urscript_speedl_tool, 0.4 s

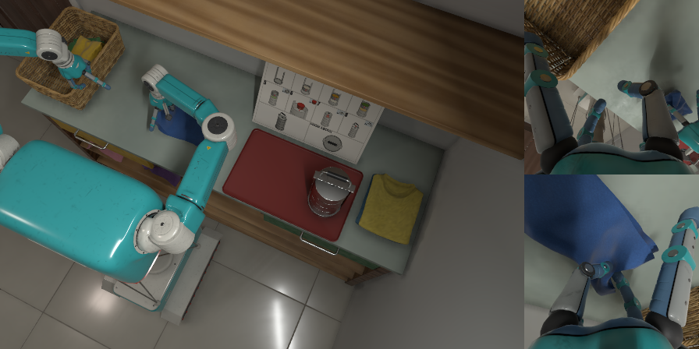R -362 1260 717, -12 99 6, -91 -14 39, 1, tips 0 -7 123, 95 0 109, 0 7 122, -95 0 109. L -608 1143 765, 5 99 12, 40 -13 91, 28, tips 0 21 123, 96 0 109, 0 -21 123, -95 0 110. Base. Camera 1330, 0 94 34, 100 0 0

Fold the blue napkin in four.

speedl(in_tool([-0.003, -0.038, -0.030, -0.23, 0.00, -0.03]), a=5) # right
rq_move(255) # right
set_thumb([0.000, 0.000, 0.000]) # right
set_index([0.000, 0.000, 0.000]) # right
set_middle([0.000, 0.000, 0.000]) # right
set_ring([0.000, 0.000, 0.000]) # right
speedl(in_tool([0.000, 0.000, 0.000, 0.00, 0.00, 0.00]), a=5) # left
rq_move(199) # left
set_thumb([0.000, 0.000, 0.000]) # left
set_index([0.000, 0.000, 0.000]) # left
set_middle([0.000, 0.000, 0.000]) # left
set_ring([0.000, 0.000, 0.000]) # left
set_base([0.000, 0.000, 0.000])
